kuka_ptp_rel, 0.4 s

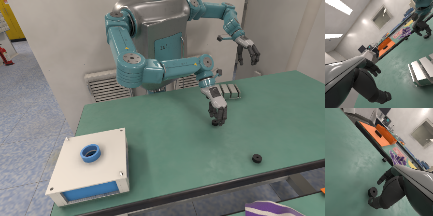R joints 82 31 -94 105 36 -89 103, 533 -142 33, 0 0 -100, 91 -41 0, 29, tips 15 17 124, 15 77 126, 7 44 74. L joints 53 79 -61 139 26 -46 59, 461 239 132, 32 -11 -94, -88 33 -34, 61, tips 15 -9 125, 21 -85 125, 4 -85 125. Torso joints 264. Base. Camera 819 -666 503, -62 53 -57, 69 72 -8

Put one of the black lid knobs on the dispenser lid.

R: PTP_REL {A1 -0.80, A2 -0.23, A3 -0.29, A4 -0.77, A5 -0.82, A6 0.70, A7 0.13}
R: GRIP(22.7)
R: SET_thumb({thumb_x 0.0, thumb_y 1.5, thumb_z -0.3})
R: SET_index({index_x 0.1, index_y -0.6, index_z -0.5})
R: SET_middle({middle_x -0.3, middle_y 0.0, middle_z -0.2})
L: GRIP(61.1)
